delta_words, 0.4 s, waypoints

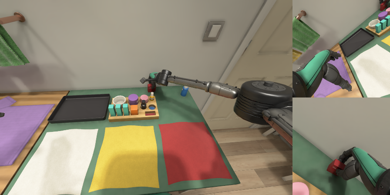R 44 447 579, -7 96 27, -19 -28 94, 22, tips 15 28 124, 24 64 125, 6 65 125, -10 41 59, -21 40 53. L -453 273 142, -1 100 -1, 9 -1 -100, 96, tips 15 12 123, 21 -106 124, 4 -106 125, -13 -107 122, -28 -104 102. Base. Head -5 36. Camera 1282, 1 70 72, 100 -1 0

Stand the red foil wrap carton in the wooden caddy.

R up 13 close 15t502517495i499492498m500493497r499501498l499501498 L right 0 E500500
